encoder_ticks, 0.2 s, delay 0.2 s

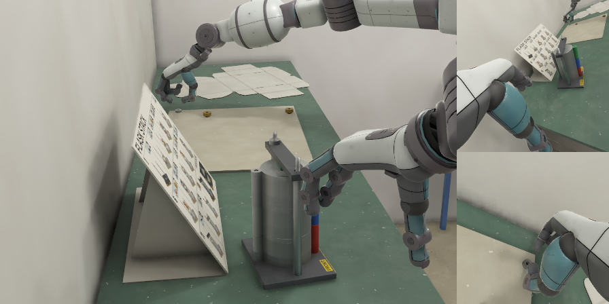R joints 112 60 -108 38 117 -37 -18, 841 -817 40, 3 -1 -100, 98 -21 3, 15, tips 24 33 133, 26 83 136, 9 54 93. L joints 83 99 -53 107 134 -61 -46, 551 501 261, 3 -23 -97, -66 73 -19, 119, tips 22 14 152, 30 -130 154, 6 -130 154. Torso joints 450. Base. Camera 735 1163 620, -3 -93 -36, -100 4 -4
3324,2731,817,2485,3382,1624,1843,15,24,33,133,26,83,136,9,54,93,2990,3171,1440,3262,3573,1359,1522,119,22,14,152,30,-130,154,6,-130,154,450,0,0,2048

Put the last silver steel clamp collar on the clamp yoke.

3277,2715,844,2455,3406,1640,1814,15,24,33,133,26,82,136,9,54,92,2991,3171,1441,3262,3573,1359,1522,119,22,14,152,30,-130,154,6,-130,154,450,0,0,2048
